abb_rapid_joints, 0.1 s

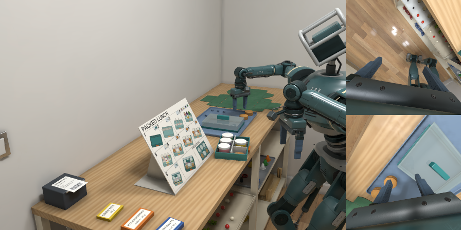R joints 89 106 -87 120 -90 92 -98, 278 -485 99, 0 -2 -100, 93 37 -1, 61. L joints 112 77 -87 122 -72 108 -132, 337 328 220, 0 -1 -100, 0 -100 1, 110. Torso joints 381. Base. Camera 841 1389 751, -8 -94 -34, -99 10 -3
T_ROB_R: MoveAbsJ [88.7,106.4,-86.9,119.7,-89.6,91.9,-98.3], vmax, fine, tool0;
T_ROB_R: g_MoveTo 61.0;
T_ROB_L: MoveAbsJ [112.0,77.0,-87.0,122.0,-72.0,107.5,-132.0], vmax, fine, tool0;
T_ROB_L: g_MoveTo 110.0;
Set_torso [381.5];
Set_base [0.0,0.0,0.0];

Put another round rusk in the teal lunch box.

T_ROB_R: MoveAbsJ [90.1,113.3,-89.3,116.3,-90.5,91.0,-109.2], vmax, fine, tool0;
T_ROB_L: MoveAbsJ [112.0,77.1,-87.3,122.2,-72.3,107.3,-132.1], vmax, fine, tool0;
Set_torso [383.1];
Set_base [-0.2,0.0,0.0];
